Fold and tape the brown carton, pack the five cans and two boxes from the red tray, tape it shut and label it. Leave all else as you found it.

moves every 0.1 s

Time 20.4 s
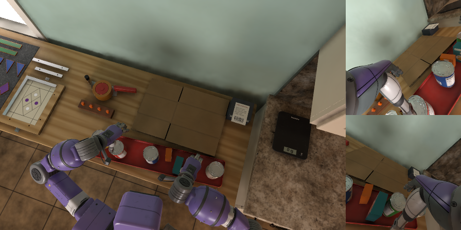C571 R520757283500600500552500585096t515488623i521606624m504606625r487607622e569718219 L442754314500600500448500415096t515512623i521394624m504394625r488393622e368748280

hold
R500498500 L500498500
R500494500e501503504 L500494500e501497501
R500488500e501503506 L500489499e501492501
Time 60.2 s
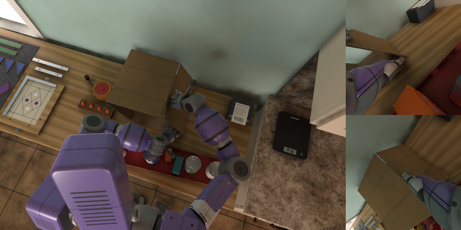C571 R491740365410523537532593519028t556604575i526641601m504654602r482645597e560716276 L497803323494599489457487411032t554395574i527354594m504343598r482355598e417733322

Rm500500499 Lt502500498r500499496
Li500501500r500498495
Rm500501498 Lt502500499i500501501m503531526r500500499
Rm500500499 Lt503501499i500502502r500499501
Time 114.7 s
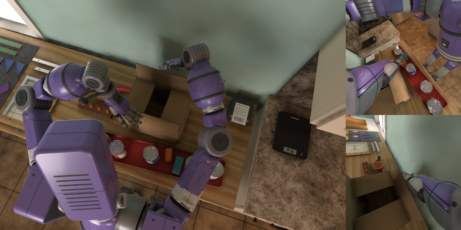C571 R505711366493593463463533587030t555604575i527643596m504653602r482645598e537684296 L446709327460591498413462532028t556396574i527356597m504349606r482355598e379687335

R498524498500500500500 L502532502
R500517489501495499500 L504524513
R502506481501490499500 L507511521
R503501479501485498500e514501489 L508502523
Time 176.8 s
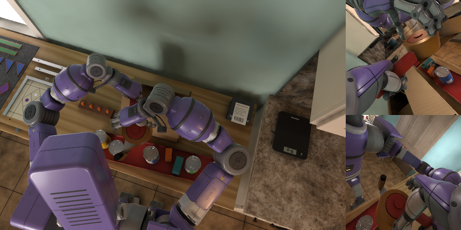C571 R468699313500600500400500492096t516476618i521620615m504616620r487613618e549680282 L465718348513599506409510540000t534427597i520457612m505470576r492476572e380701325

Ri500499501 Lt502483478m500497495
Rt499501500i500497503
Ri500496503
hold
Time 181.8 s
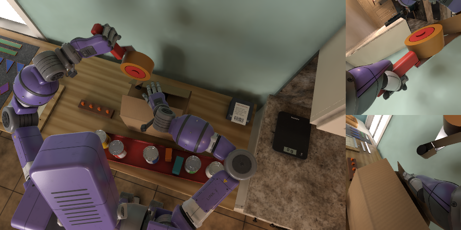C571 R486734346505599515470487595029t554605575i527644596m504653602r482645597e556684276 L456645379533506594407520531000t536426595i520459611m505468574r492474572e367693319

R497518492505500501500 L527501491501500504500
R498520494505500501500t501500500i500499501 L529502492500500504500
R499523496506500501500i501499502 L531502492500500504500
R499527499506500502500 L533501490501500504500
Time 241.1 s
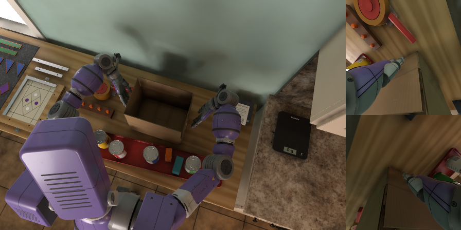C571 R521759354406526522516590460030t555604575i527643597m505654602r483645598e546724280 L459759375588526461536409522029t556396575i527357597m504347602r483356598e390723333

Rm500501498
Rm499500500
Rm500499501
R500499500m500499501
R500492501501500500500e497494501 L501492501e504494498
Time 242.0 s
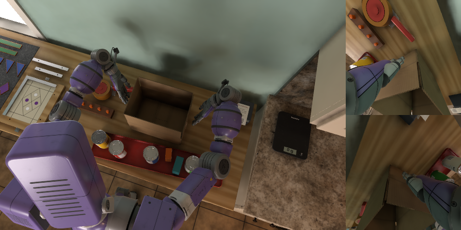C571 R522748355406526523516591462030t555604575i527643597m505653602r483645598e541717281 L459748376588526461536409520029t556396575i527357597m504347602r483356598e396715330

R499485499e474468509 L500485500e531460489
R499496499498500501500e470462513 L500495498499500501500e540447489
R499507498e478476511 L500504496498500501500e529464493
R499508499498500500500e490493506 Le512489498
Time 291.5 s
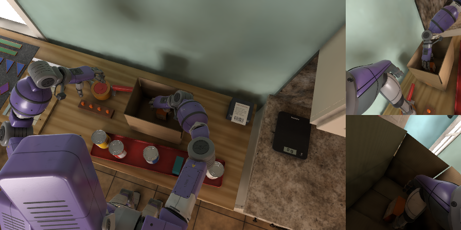C571 R488776359499600500405499532086t514496625i521597626m503597626r487597622e528701288 L420711360500600500423500436092t515507624i521402627m504398625r487398622e355709309

R499452498e519466497 Lt500494502i500499500m500499500
R500448498e516463497 Lt500501500i500496499m500502500
R499446498e513464496 Lt500501500i500497499
R499445498e511466495
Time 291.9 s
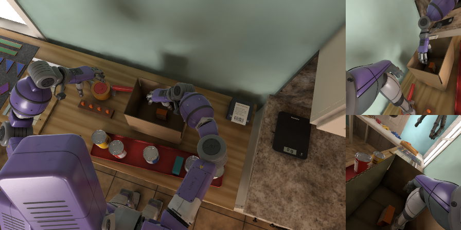C571 R488754358499600500405499532092t514493625i521600626m504600626r487601622e535687287 L420711360500600500423500436092t515507625i521400626m504399626r487399622e355709309

R500448497e509468495 L501501499
R502452492499502501500e512470491 L504503495500503501500
R506459484499504501500e518472484 L508507488499506502500
R512476470498508500500e528476473 L516515477498512503500
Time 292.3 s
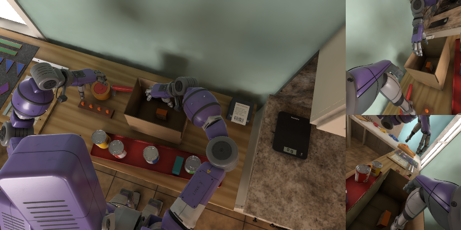C571 R489735353499600500407499536092t514493625i521600626m504600626r487601622e541674283 L422714356498600499419498441093t515507624i521400626m504399626r487399622e356709309

R518489457497511501500e536479463 L522521468498517504500
R520497449496512502500e537482457 L526524463498520504500
R520498449496512502500 L526524463498520504500
R520499449496512501500 L526525464498521503500
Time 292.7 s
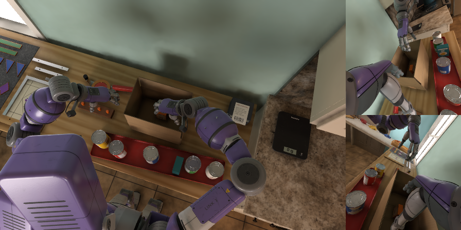C571 R498733332496600496415499552092t515493625i521600626m504600626r487601622e556666265 L432724341491600498406491467093t515507624i521400626m504399626r487399622e359714309

R520501450496512501500 L526525466498521502500
R521504450496513502500 L527526467497521501500
R522506451496513503500e523513445 L527527468497521501500
R523510452497513503500e521524441 L528528468498521500500
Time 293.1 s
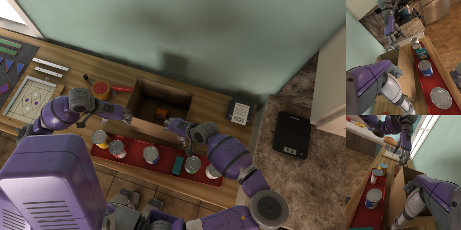C571 R506735311492599492426499567092t514493625i521600626m504600626r487601622e566666243 L444735327489599498401489498093t515507624i521400626m504399626r487399622e365721309

R525514454497513502500e517530438 L530529468498522499500
R526519457496513502500 L531530470498522498500
R528522461497513503500 L531529472498522497500
R529529465497513504500 L531531474498522496500
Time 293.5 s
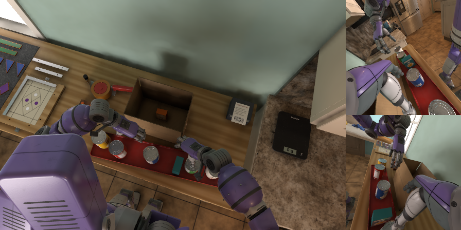C571 R517744293486599490441499580092t514493625i521600626m504600626r487601622e571678218 L457748314491600498405492530093t515507624i521400626m504399626r487399622e374729308

R530534470497513503500 L531531477498521495500
R530539476497512503500 L530530480498519495500
R529539482498511503500 L527528483498517495500
R518525490 L517517490499511497500
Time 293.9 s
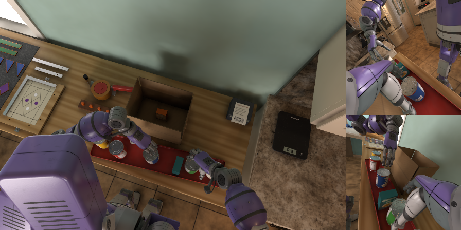C571 R529759284480597490455500589092t514493625i521600626m504600626r487601622e569685202 L469760306497600497416499554093t515507624i521400626m504399626r487399622e384736306

R507509496500502500500
hold
hold
R500500500
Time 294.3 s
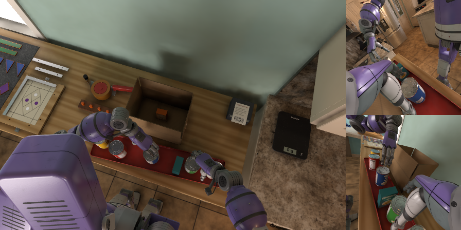C571 R530760283480597490455500589092t514493625i521600626m504600626r487601622e569685201 L469760306498600497417500555093t515507624i521400626m504399626r487399622e386737305

hold
hold
L500500499
hold
hold
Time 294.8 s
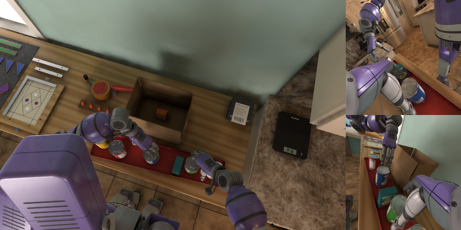C571 R530760283480597490455500589092t514493625i521600626m504600626r487601622e569685201 L469760306498600497417499555093t515507624i521400626m504399626r487399622e386737305

hold
R496514509 L508513495
R492527517e506502534 L516527489
R492533517e506505536 L516533489
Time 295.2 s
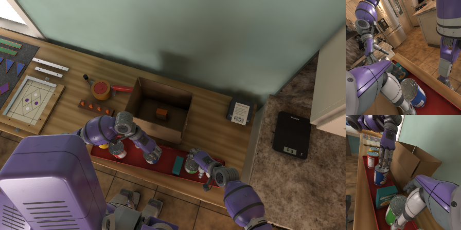C571 R528767288480597490455500589092t514493625i521600626m504600626r487601622e570685208 L474767303497600497417500555093t515507624i521399626m504399626r487399622e388739304

R494530512 L512529492
R497526507 L506526495500500499500
R498523502 L502523498
R500513500 L500514500
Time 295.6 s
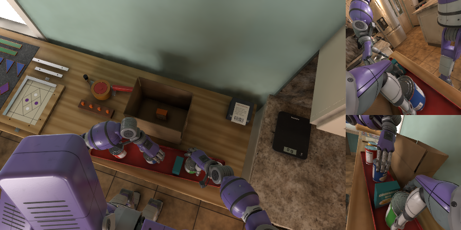C571 R526777290480597490455500589092t514493625i521600626m504600626r487601622e571688218 L476777301498600497417500555093t515507624i521399626m504399626r487399622e389742300

R501505500
hold
hold
Rt500501500i500499500m500498500r500498500 Lt500498500i500502500m500502500r500502500
Rt501507500i500493500m500493500r500493500 Lt500492500i500507500m500508500r500508500
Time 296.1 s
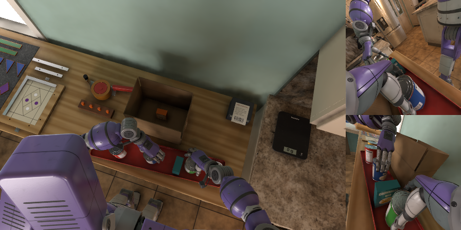C571 R527778290480597490455500589090t515494625i521599626m504599626r487600622e571688218 L476778301498600497417500555090t515506625i521401626m504400626r487400622e389743299

Rt500510500i500489500m500489500r500489500 Lt500489500i500511500m500511500r500511500
Rt500510499i500491499m500489499r500489500 Lt500490500i500510500m500511500r500511500
Rt500509499i500491499m500489499r500489500 Lt500490500i500509500m500512500r500511500
Rt500506500i500490500m500490500r500490500 Lt500502500i500510500m500510500r500510500
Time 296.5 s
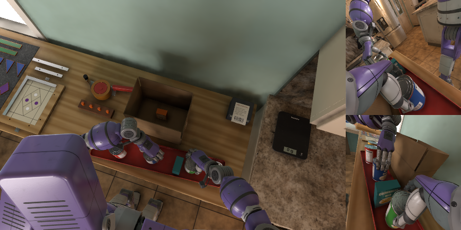C571 R527778290480597490455500589068t515504624i521587625m504587625r487585622e571688218 L476778302498600497417500555068t515496625i521413626m504412626r487415622e389743299

Rt500511501i500496501m500498500r500497500 Lt501489500i500503500m500502499r500502500
Rt501531497i500488500m500494499 Lt502469497i500511500m500505499
Rt503549490i500479498m500490498 Lt503450490i500519498m500509498
Rt503548489i500476497m500486498 Lt503452489i499523497m500513498
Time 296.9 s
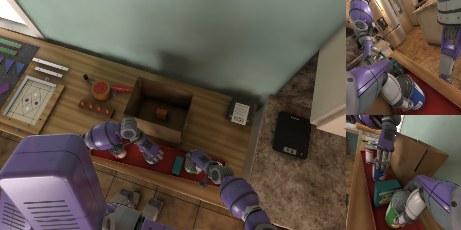C571 R527778290480597490455500589065t515508625i521587626m504588625r487584622e571688218 L476778302498600497417500555065t516492625i521413626m504411625r487415622e389743299

Rt504547488i499472496m500482497r500498500 Lt503454488i499528496m500518497r500502500
Lr500503500
Lt502455488m501519497
Rr501493499 Lr500507499
hold
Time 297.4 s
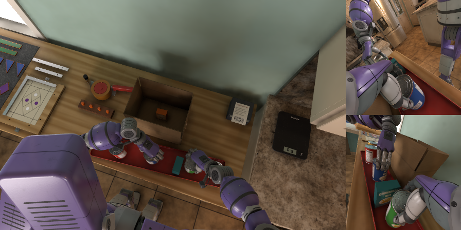C571 R527778290480597490455500589064t515508625i521587626m504588625r487583622e571688218 L476778302498600497417500555064t516491625i521413626m504411625r487417622e389743299

R500498500 L500498500
R500486500 L500486500
R501472501 L500472501
R505464503500501500500 L501460504
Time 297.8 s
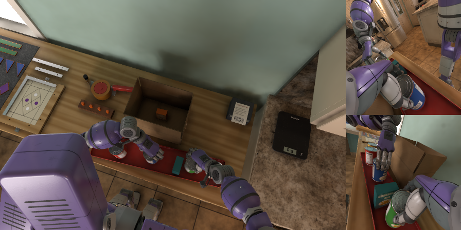C571 R527772290480598491455499589064t516508625i521586626m504588625r487582622e571687215 L476772302498600497417500555064t516492625i521413626m504411625r487418621e390742301

R509462505499502500500 L500455508500499500500
R513462510499503500500t502547487r500494499 L501449512
R515463514500504500500 L500447512500499500500
R514464516500505500500 L500446512500498500500
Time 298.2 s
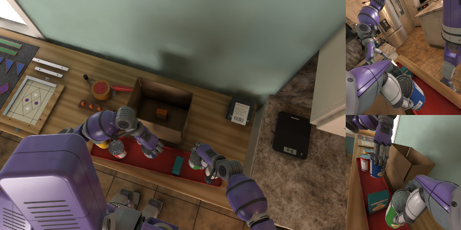C571 R532757294480597491459500591064t516508625i521586626m504588625r487581622e571684210 L476752306498600497416500554064t516492625i521413626m504411625r487418621e393735309

R511464516500504500500 L500447510t501454488r501504500e515480518
R508463517500504500500 L500447511499498500500
R507461519500504500500t501546488r501496500 L500446513
R507461521500504500500t500544489i500474496m501483497 L502449517500498500500e508462524
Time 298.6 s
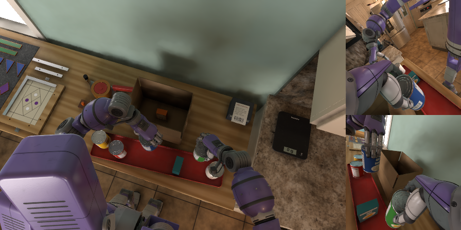C571 R536742301479597492465500594064t516508625i521586626m504588625r487581622e571682212 L476730311498600497414500552064t516492625i521413626m504411625r487418622e399725317

R507458523500505500500 L504451523t501455488i499527496m501518497r501505499e508459523
R507457523500505500500t500542490i499475496m501484497 L506459532500498500500e511464518
R507457523500505500500t501541491i499477497e500485517 L509468539500498500500t500456489e511465515
R508461521501504500500t502541491 L512480546500498500500t501454488i499527496e509466512
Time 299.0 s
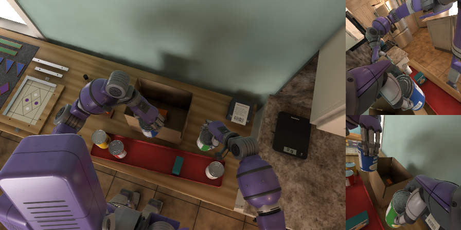C571 R539725311478597493471501596065t514507625i521586626m504588625r487582622e571677219 L479714323498600496413500549064t515492625i521413626m504412625r487418621e403709325

R509463518501504500500 L513489551e513471509
R509469514500504500500 L514500552500498500500e518479505
R508473512 L514506548
R505484507 L508504530
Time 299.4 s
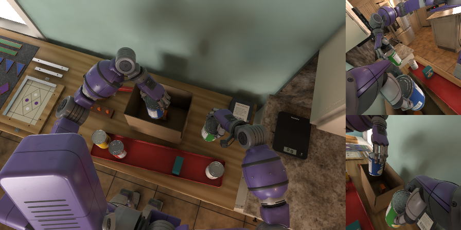C571 R542712318478597494476500597065t514507625i521586626m504588625r487582622e571673224 L484712344498600495412500548064t515492625i521413626m504412625r487418621e411699328

R502494502 L503502511
R500499499500501500500
Rt504542491
hold
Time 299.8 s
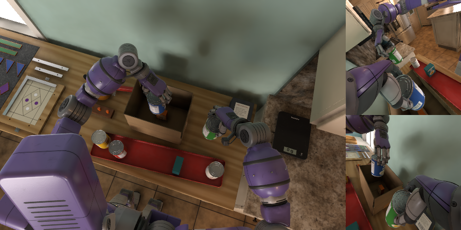C571 R543711318478597495477500597065t514507625i521586626m504588625r487582622e571672225 L485713347498600496412500548064t514492625i521413626m504412625r487418621e412698328

hold
hold
hold
R500499499
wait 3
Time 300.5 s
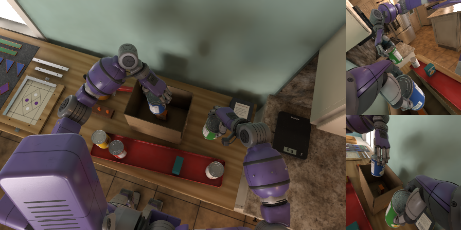C571 R543711318478597495477500597065t515507625i521586626m504588625r487582622e571672224 L485713347498600496412500547064t514492625i521413626m504412625r487418621e412698328

L498517499
L497536498
L497549497
L499547497
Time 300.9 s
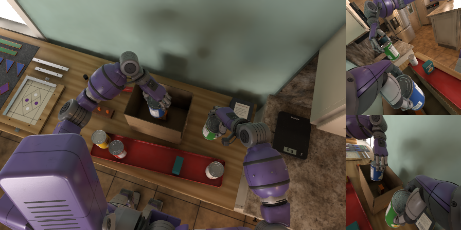C571 R543711318478597495477500597065t515507625i521586626m504588625r487582622e571672224 L484726347498600496412500547064t514492625i521413626m504412625r487418621e409706326

L499545496
L499544496
L498541495
L498539495
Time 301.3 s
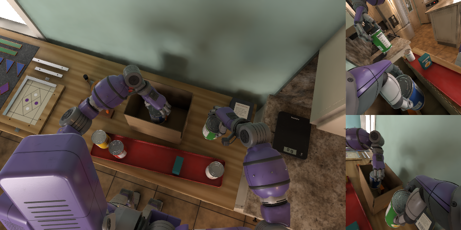C571 R543711318478597495477500597065t515507625i521586626m504588625r487582622e571672224 L484745345498600496412500547064t514492625i521413626m504412625r487418621e407716322

L499538496
L499538498
L500538499
L500538500t503454488
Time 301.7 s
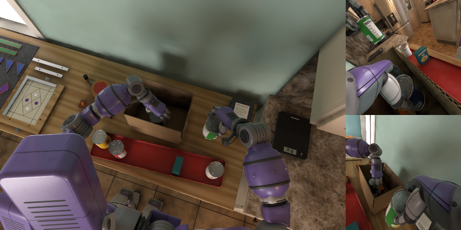C571 R543711318478597495477500597065t515507625i521586626m504588625r487582622e571672224 L484762344498600496412500547064t514492625i521413626m504412625r487418621e406723318

L500533500
L500528499
L500522500
L500516500e502502498
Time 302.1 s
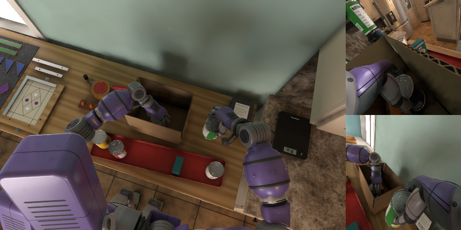C571 R543711318478597495477500597065t515507625i521586626m504588625r487582622e571672224 L484775344498600496412500547064t515492625i521413626m504412625r487418621e408727316

L500507500e500499500
L500501500
hold
hold
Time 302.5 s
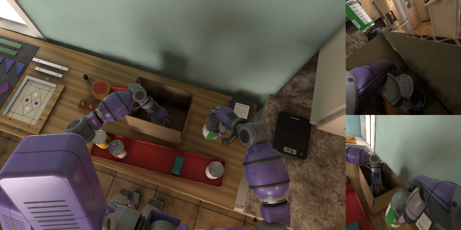C571 R543711318478597495477500597065t515507625i521586626m504588625r487582622e571672224 L484778344498600496412500547064t515492625i521413626m504412625r487418621e408727315

L499499500t502464493i499521498m500514498r501504500
Lt500488500i499507500m500505500r500501500
Lt500501500i500499500m500499500r500499500
Lt500501500i500499500r500498500
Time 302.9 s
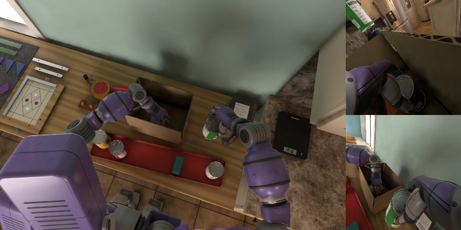C571 R543711318478597495477500597065t515507625i521586626m504588625r487582622e571672224 L484778344498600496412500547068t515495625i521412626m504411626r487417621e408727315

Lt500501500i500498500m500498500r500497500
Lt500501500i500498500m500498500r500497500
Lt500505499i500494500m500494500r500493500
Lt500509499i500490500m500491500r500489500
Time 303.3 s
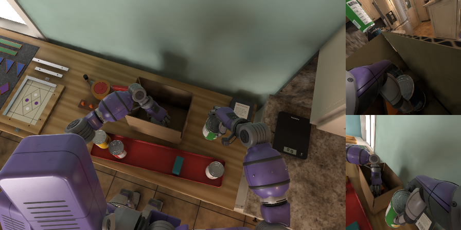C571 R543711318478597495477500597065t515507625i521586626m504588625r487582622e571672224 L484777344498600496412500547076t515498624i521407626m504406626r487411622e408727315

Lt500507500i500492500m500494500
L500500499t500503500i500498500m500499500
Li500503500m500503500
Lt500498500
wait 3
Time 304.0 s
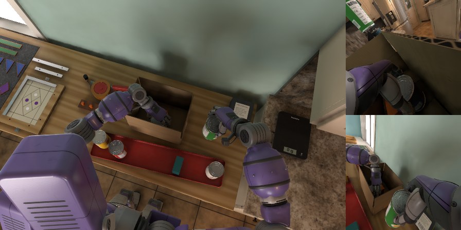C571 R543711318478597495477500597065t515507625i521586626m504588625r487582622e571672224 L484777344498600496412500547082t515502624i521404626m504405626r487404621e407727315

L500483501
L500466501
L501454502
L501451503
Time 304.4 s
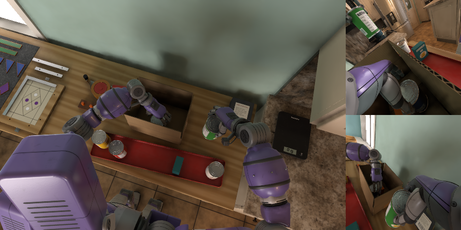C571 R543711318478597495477500597065t515507625i521586626m504588625r487582622e571672224 L484766345498600497412500547082t515502624i521404626m504405626r487404621e406724318

L501447504
L501446505
R498499500 L501446504
R494499502500499499500 L497450504500498501500
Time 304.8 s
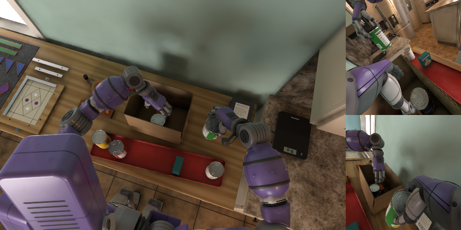C571 R543711318478597495477500597065t515507625i521586626m504588625r487582622e571672224 L484743346498600497412500547082t515502624i521404626m504405626r487404621e407714323

R479499509500495499500t502542491i498476497r502495500 L484463505501491503500
R462499516500491499500 L469474507501483504500e468491505
R451499521499489499500 L459483507501479504500
R449499522499489499500e491488539 L457485507501478504500
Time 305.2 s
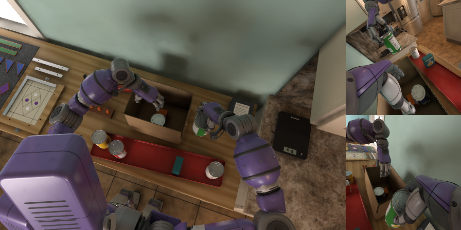C571 R530711324480598492467501594065t515507625i520586626m504587625r488582622e569670234 L473731349494600498404495528082t515502624i521404626m504405626r487404621e397710325

R449499522500489500500e488488540 L457485507502477504500
R450499521500489500500e486490540 L458485507502477503500
R450500521500489500500e483493541 L458484507501477501500
R450500521500489500500e481495541 L457485508501477500500
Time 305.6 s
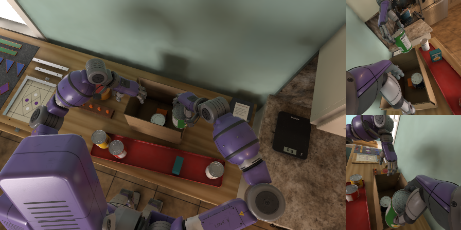C571 R508712333482598487452502588065t515507625i520586626m504587625r488582622e563666252 L455725352491600497401491495082t515502624i521404626m504405626r487404621e379709322

R450498521501489500500e478495540 L457482508502478500500
R450500521501489500500e475497540 L456485507501478499500
R450498522501489501500e471499539 L456482507502477498500
R449498521501489501500e468501538 L456482508502477497500
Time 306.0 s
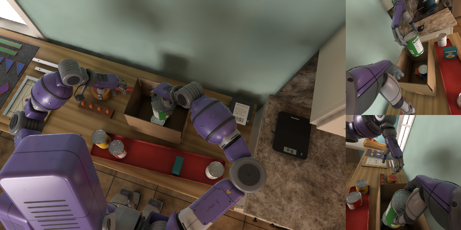C571 R487712342484598485438501578065t515507625i520586626m504587625r488582622e553665269 L437717355494600498408493462082t515502624i521404626m504405626r487404621e363705316

R449500521501489501500e466503537 L456483508502477496500
R453504520501490501500e467506533 L459485507502479496500
R468518512501494501500e479512521 L474489504502487497500
R485534504e491517510 L488494501501494499500
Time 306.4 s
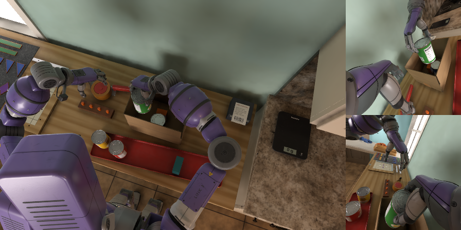C571 R468715349485597484428500569065t515507625i520586626m504587625r488582622e540668283 L421711358500600500422500438082t515502624i521404626m504405626r487404621e350701308

R496546499501499500500e499521505
R498547498e501522503 L501500500500500500500
R496547497e500523503
R494544496e498521503
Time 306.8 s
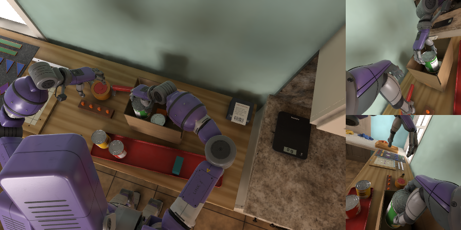C571 R466736349485598484427500568065t515507625i520586626m504587625r488582622e539677285 L421711358500600500423500437082t515502624i521404626m504405626r487404621e349701307

R493540495e496518503
R494538494e495518503
R496537496e495519502
R498540498e494522502
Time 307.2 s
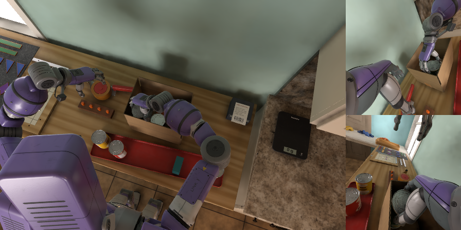C571 R464752347485598484427500568065t515507625i520586626m504587625r488582622e537685286 L421711358500600500423500437082t515502624i521404626m504405626r487404621e349700307

R499540500e494524502
R500538501e494524501
R500534500e493522501
R500529499e494518500
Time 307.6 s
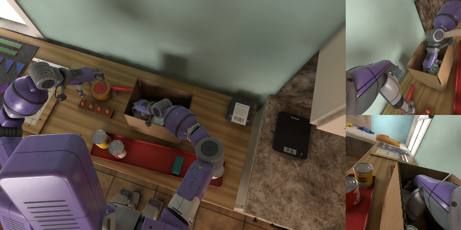C571 R463769347485598484427500568065t515507625i520586626m504587625r488582622e534696286 L421711358500600500423500437082t515502624i521404626m504405626r487404621e349701307

R501522500e495514500
R500516500e496511500
R500508500e497506500
Re499501500
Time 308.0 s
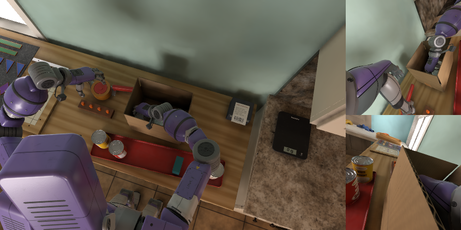C571 R463777347485598484427499568065t515507625i520586626m504587625r488582622e532701286 L421711358500600500423500437082t515502624i521404626m504405626r487404621e349701307

hold
hold
R500500500t500533494i499482498m501488498r500497500
Rt500511500i500494500m500496500r500499500
Rt500499500i500501500m500501500r500501500
